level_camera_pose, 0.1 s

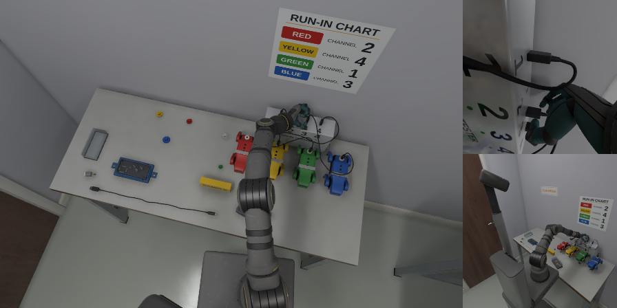R 281 1076 588, 80 59 -6, 25 -24 94, 16, tips 13 19 91, 14 58 92, 6 38 57. Base. Camera 1245, 0 92 38, 100 0 0
R570769397580559494525476594016t500500500i500500500m500500500 B500500500

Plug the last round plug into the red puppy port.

R566761395582556494524475594031t498491500i498513499m500500503
